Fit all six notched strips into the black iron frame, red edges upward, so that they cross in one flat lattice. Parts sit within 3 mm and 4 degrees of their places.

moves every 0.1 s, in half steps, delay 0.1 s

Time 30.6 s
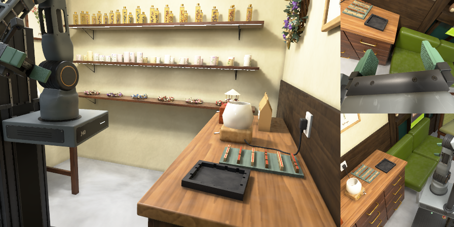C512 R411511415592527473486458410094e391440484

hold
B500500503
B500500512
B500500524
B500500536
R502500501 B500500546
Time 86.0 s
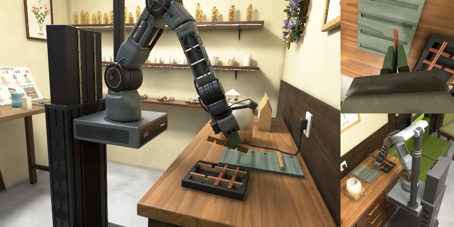C512 R556568446548587509503509400007e493454468

R486500480496536505500
R484502480496536505500
R484500478496536505500
R484500478496536505500
R484500478495536502500
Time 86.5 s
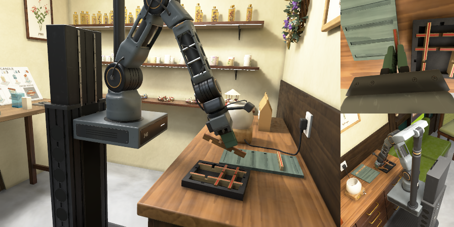C512 R551568441543590490469505405007e491452470

R484500478495536502500
R484500478495538502500
R484500480495538502500
R482500479495536502500
R482500479494536500500
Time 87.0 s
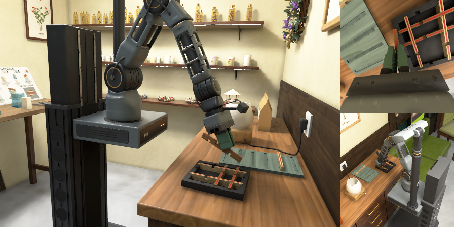C512 R547568435535590472438500422007e491452472

R484500480494536500500
R484500478494536500500
R483500477492536499500
R482500479492536499500
R481500481492536499500
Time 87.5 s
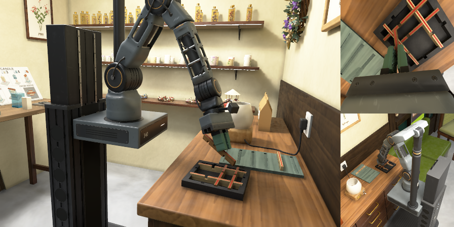C512 R542568428523587456415496448007e492452472

R482500479492536499500
R482498479490536499500
R484498480490536499500
R484500480491536497500
R482500479489536496500
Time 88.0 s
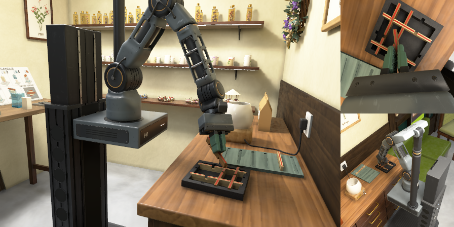C512 R537567423507582444402494480007e495454472

R481498481488534498500
R483498481488534498500
R483500481486534497500
R481502481486534497500
R481506483486534497500
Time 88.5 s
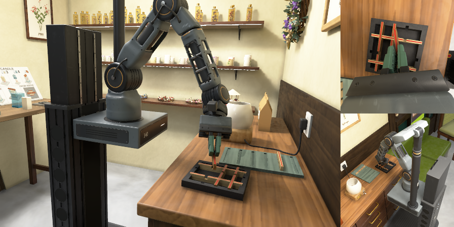C512 R533567418491576435401497510007e499457471

R481512481486534497500
R483516481487530500500
R487522487493522502500
R491524495497512503500
R496516499
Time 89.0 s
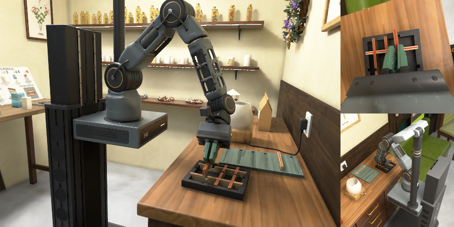C512 R528571413472568433408500539007e505463467

hold
R500500500500500500500
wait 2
R500504500
R502508501501500503500
R502510501
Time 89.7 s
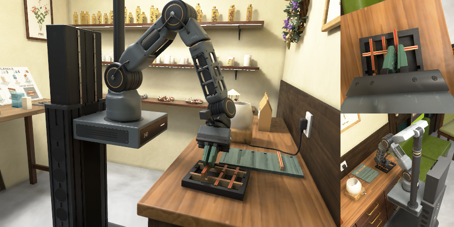C512 R527573413470568433408500540007e507465466

R502510501
R500510500
R500510500
R500510500
R500512500
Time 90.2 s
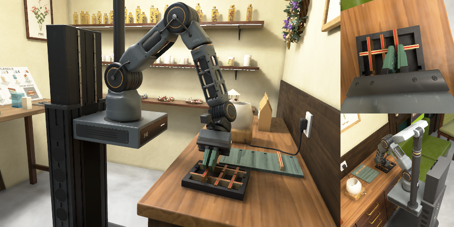C512 R528576413470568433408499540007e508467466

R500512500
R500512500
R500510500
R500510500
R500508500
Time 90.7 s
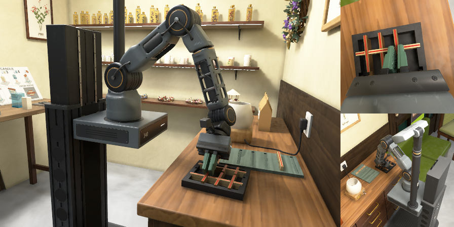C512 R528579413470568433408499540007e510470465

hold
hold
R500502500500500500510
hold
hold
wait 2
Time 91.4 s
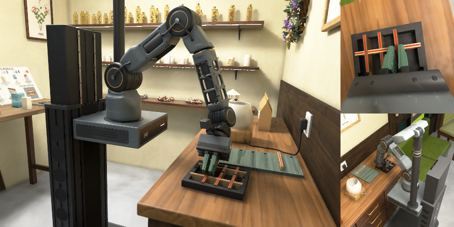C512 R528580413470567432408499540013e511470465

hold
hold
R500496500
R500492500
R499480502
R504466501502500501510
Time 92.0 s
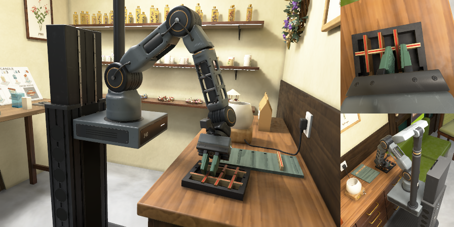C512 R528579413470567432408499540017e510470465

R519448507
R537442515501500498500
R563460526503498499500
R584484533504496499500
R594496535503496497500
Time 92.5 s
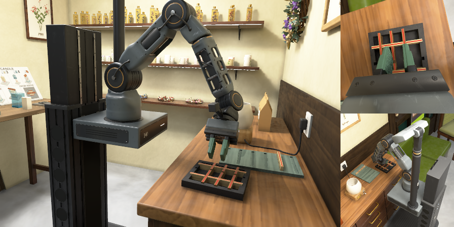C512 R534568416470568433408499540024e507464470

R593500536503498497500
R593500538505496498500
R593500536
R593500536503496499500
R593500536503496497500
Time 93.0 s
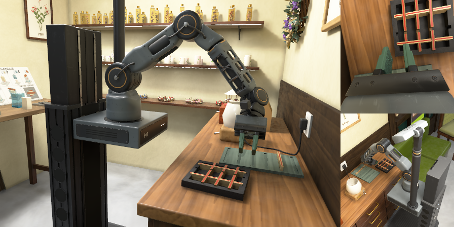C512 R562567426474571435407499537027e517473476

R593500536505496498500
R591502536505496498500
R586510534503496497500
R574516530
R549522519501498498500
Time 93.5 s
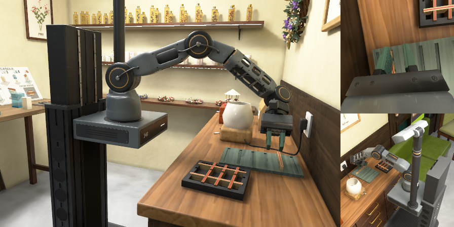C512 R587568436477574437406499534027e527488481

R521526507
R504516499
hold
hold
hold
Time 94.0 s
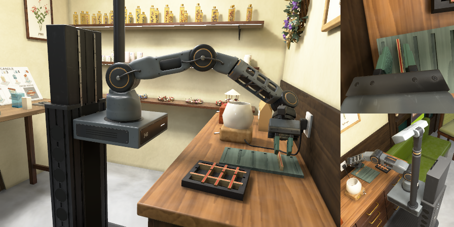C512 R594572438478574437406500533027e530498482

hold
R498506499
R498514499499500502491
R498524499
R500528500499500502500
R500524500
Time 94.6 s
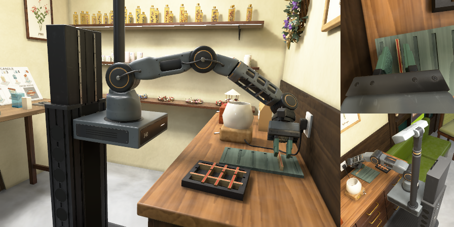C512 R593575438477574437406499533027e531500482

R500518500
R499514502
R500508500
hold
hold
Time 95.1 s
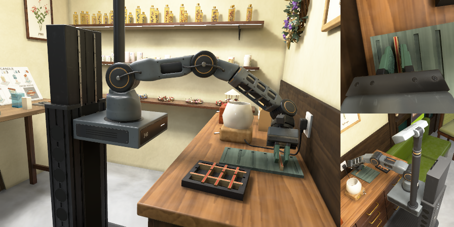C512 R593580438477574436406499533018e531503482

R500500500500500500482
hold
hold
hold
hold
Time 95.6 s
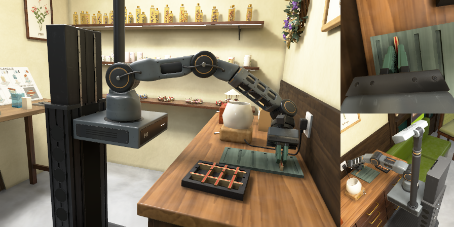C512 R593580438477574436406499533007e531503482

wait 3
R500496500
R500488500
R500472500
R498458499500498500500
R491454495508488503500
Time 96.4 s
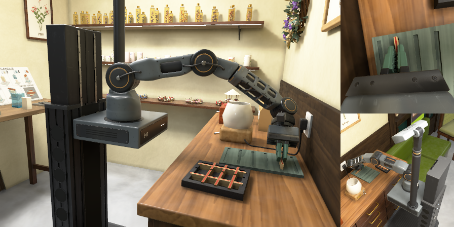C512 R593577438477574436406499533007e531501482

R482456490513476505500
R477470488515470505500
R474482489514468507500
R474494489516468508500
R473498486515468505500
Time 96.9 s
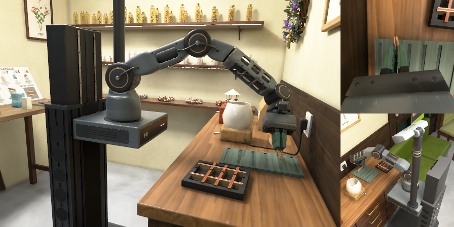C512 R589568436486579440401493515007e524484480

R471500486516468503500
R469500485514468503500
R469500485512468502500
R470500483513466500500
R470500483511466498500
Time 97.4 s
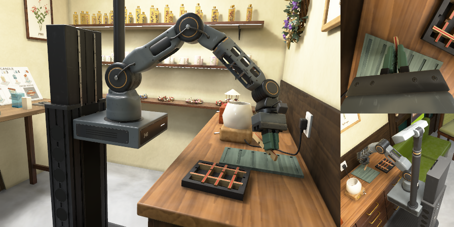C512 R580568432501587450403489479007e516472476

R468500483510466495500
R466500482508466494500
R466500482506466494500
R464500481505466491500
R462500481501466490500
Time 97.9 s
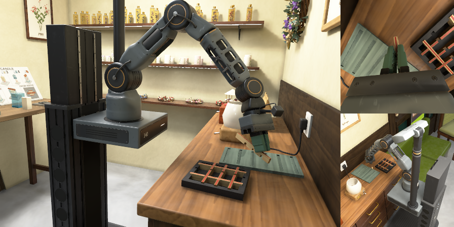C512 R571568428519591462415496448007e507463471

R462500481499466489500
R463500479498468487500
R465498479494472485500
R467498484494474487500
R465500484492476487500
